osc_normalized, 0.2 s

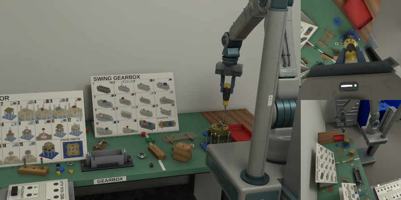R 481 12 274, -4 2 -100, -56 -83 1, 31. Base. Camera -1018 715 846, 91 -21 -36, -22 -97 2

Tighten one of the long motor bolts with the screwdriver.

[0.002, 0.004, 0.001, 0.008, -0.002, 0.690, 0.60, 0.000, 0.000, 0.000]
